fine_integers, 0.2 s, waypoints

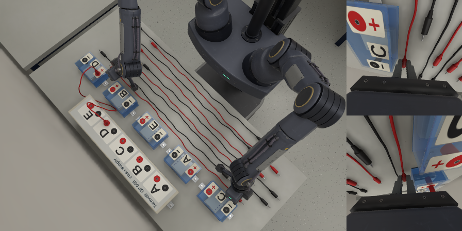R 505 -310 34, 8 -60 -80, 99 -1 10, 11. L 503 435 34, 15 34 -93, -99 -1 -16, 12. Base. Camera 690 268 1131, -20 -21 -96, -73 68 0
50493,-31030,3393,18525,17815,-5171,1107,50276,43504,3393,-20051,19270,1885,1150,0,0,0

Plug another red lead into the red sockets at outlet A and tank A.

50304,-29619,7355,18988,17958,-4755,48,49941,42813,7316,-20666,19035,1037,47,3,16,0
